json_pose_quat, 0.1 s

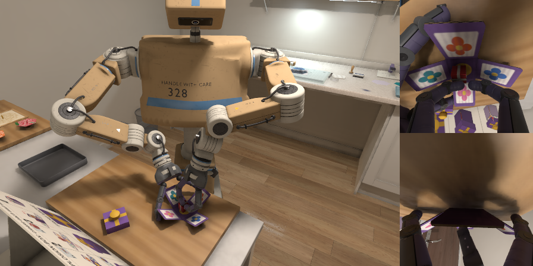R 375 -44 900, 60 43 -67, -58 81 0, 126, tips 0 -90 137, 0 91 137. L 396 -41 917, 24 -33 -91, 81 58 0, 6, tips 0 11 130, 0 -11 131. Base. Camera 969 -17 1530, -86 4 -51, 3 100 1
{"right": {"position": [0.375, -0.044, 0.900], "rotation": [0.387, -0.279, 0.870, 0.125], "gripper": 0.126, "thumb": [0.000, -0.090, 0.137], "index": [0.000, 0.091, 0.137]}, "left": {"position": [0.396, -0.041, 0.917], "rotation": [0.185, 0.447, 0.870, -0.093], "gripper": 0.006, "thumb": [0.000, 0.011, 0.130], "index": [0.000, -0.011, 0.131]}, "base": [0.000, 0.000, 0.000]}

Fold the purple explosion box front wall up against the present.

{"right": {"position": [0.377, -0.044, 0.909], "rotation": [0.386, -0.279, 0.870, 0.125], "thumb": [0.000, -0.076, 0.146], "index": [0.000, 0.079, 0.145]}, "left": {"position": [0.396, -0.041, 0.915], "gripper": 0.010, "index": [0.000, -0.015, 0.134]}}
